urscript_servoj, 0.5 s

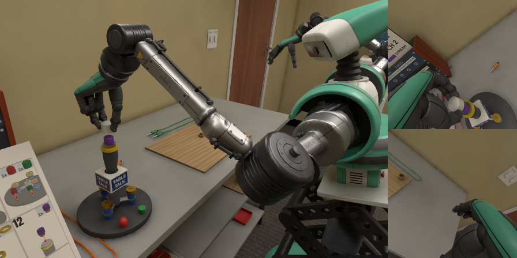R joints 62 118 -15 121 113 -74 21, 395 -376 300, 0 0 -100, 100 0 0, 96, tips 15 -12 123, 21 106 124, 4 106 125, -13 107 122, -28 104 102. L joints 71 86 -23 86 85 -87 1, 496 543 256, 0 -1 -100, -100 -5 0, 22, tips 15 -26 124, 24 -63 125, 7 -63 125, -10 -42 56, -22 -42 51. Torso joints 157. Base. Camera 21 890 496, 51 -76 -40, -82 -57 4
servoj([1.0864, 2.0670, -0.2702, 2.1182, 1.9750, -1.2912, 0.3721]) # right
rq_move(0) # right
set_thumb([0.015, -0.012, 0.123]) # right
set_index([0.021, 0.106, 0.124]) # right
set_middle([0.004, 0.106, 0.125]) # right
set_ring([-0.013, 0.107, 0.122]) # right
set_little([-0.028, 0.104, 0.102]) # right
servoj([1.2382, 1.5067, -0.4063, 1.5083, 1.4884, -1.5139, 0.0096]) # left
rq_move(197) # left
set_thumb([0.015, -0.026, 0.124]) # left
set_index([0.024, -0.063, 0.125]) # left
set_middle([0.007, -0.063, 0.125]) # left
set_ring([-0.010, -0.042, 0.056]) # left
set_little([-0.022, -0.042, 0.051]) # left
set_torso([0.157])
set_base([0.000, 0.000, 0.0000])

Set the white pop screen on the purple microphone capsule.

servoj([1.1980, 1.5529, -0.4254, 1.5281, 1.5329, -1.4569, 0.0121]) # left
rq_move(237) # left
set_thumb([0.016, -0.035, 0.123]) # left
set_index([0.023, -0.059, 0.124]) # left
set_middle([0.006, -0.059, 0.124]) # left
set_ring([-0.010, -0.042, 0.057]) # left
set_little([-0.021, -0.041, 0.052]) # left
set_base([0.000, 0.000, -0.0002])
